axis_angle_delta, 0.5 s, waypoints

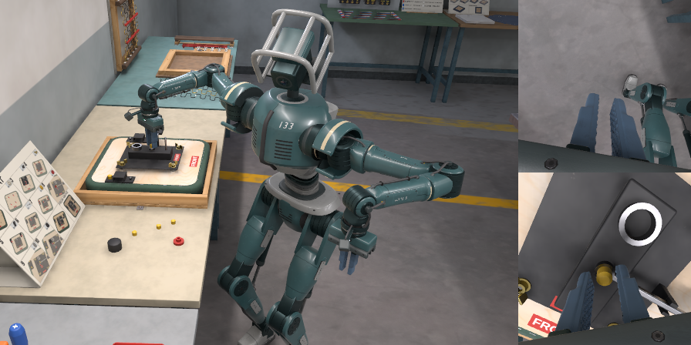R 223 -539 143, 0 0 -100, 0 -100 0, 25. L 295 453 187, -1 -1 -100, 11 -99 1, 14. Base. Camera 1181 964 1030, -63 -60 -50, -71 71 4

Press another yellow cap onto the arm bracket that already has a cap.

right position: 4.9 5.0 3.2; rotation: 0.03 0.10 -0.99 3.2; gripper: 3.0
left position: 0.0 0.0 0.0
base: 0.0 0.0 0.0
